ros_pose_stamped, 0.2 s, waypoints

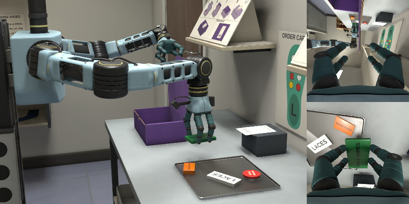R 538 -337 897, 2 -1 -100, -11 99 -1, 50, tips 19 -32 131, 19 33 131, -19 33 131, -19 -33 131. L 585 136 1089, -4 -94 -34, 99 -1 -11, 52, tips 19 34 131, 19 -34 131, -19 -34 131, -19 34 131. Base. Camera 120 -1535 1326, 22 95 -24, 97 -23 -3
right_pose: {position: {x: 0.5381, y: -0.3371, z: 0.8972}, orientation: {x: -0.057, y: 0.998, z: -0.003, w: 0.008}}
right_gripper: {position: 0.0496}
right_thumb: {thumb_x: 0.0186, thumb_y: -0.0323, thumb_z: 0.1306}
right_index: {index_x: 0.0186, index_y: 0.0334, index_z: 0.1308}
right_middle: {middle_x: -0.0186, middle_y: 0.0333, middle_z: 0.1309}
right_ring: {ring_x: -0.0186, ring_y: -0.0326, ring_z: 0.1309}
left_pose: {position: {x: 0.5849, y: 0.1358, z: 1.0886}, orientation: {x: 0.558, y: 0.598, z: -0.438, w: 0.373}}
left_gripper: {position: 0.0516}
left_thumb: {thumb_x: 0.0186, thumb_y: 0.0341, thumb_z: 0.1306}
left_index: {index_x: 0.0186, index_y: -0.0337, index_z: 0.1310}
left_middle: {middle_x: -0.0186, middle_y: -0.0339, middle_z: 0.1310}
left_ring: {ring_x: -0.0186, ring_y: 0.0339, ring_z: 0.1313}
base: {forward: 0.0000, left: 0.0000, turn_left: 0.000}

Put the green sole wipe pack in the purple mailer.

right_pose: {position: {x: 0.4866, y: -0.2806, z: 0.9207}, orientation: {x: -0.040, y: 0.999, z: -0.002, w: 0.002}}
right_gripper: {position: 0.0346}
right_thumb: {thumb_x: 0.0186, thumb_y: -0.0248, thumb_z: 0.1293}
right_index: {index_x: 0.0186, index_y: 0.0215, index_z: 0.1286}
right_middle: {middle_x: -0.0186, middle_y: 0.0216, middle_z: 0.1285}
right_ring: {ring_x: -0.0186, ring_y: -0.0213, ring_z: 0.1292}
left_pose: {position: {x: 0.5851, y: 0.1358, z: 1.0886}, orientation: {x: 0.558, y: 0.599, z: -0.438, w: 0.373}}
left_gripper: {position: 0.0521}
left_thumb: {thumb_x: 0.0186, thumb_y: 0.0343, thumb_z: 0.1307}
left_index: {index_x: 0.0186, index_y: -0.0340, index_z: 0.1310}
left_middle: {middle_x: -0.0186, middle_y: -0.0345, middle_z: 0.1306}
left_ring: {ring_x: -0.0186, ring_y: 0.0342, ring_z: 0.1313}
